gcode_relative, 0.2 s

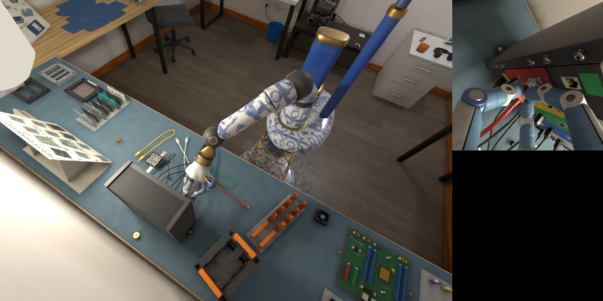R 707 -247 182, 66 -7 -75, 29 -90 34, 6, tips 0 -14 145, 4 3 142, -13 6 146. Base. Camera 905 -46 953, -49 -18 -85, -44 89 7

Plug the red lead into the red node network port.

G91 G1 X-0.5 Y0.0 Z-0.2 A0.0 B0.0 C0.0 S0.0
M100 (thumb) 0.0 2.6 -1.3
M100 (index) -2.9 -1.6 -2.1
M100 (middle) 3.1 -1.1 -2.2
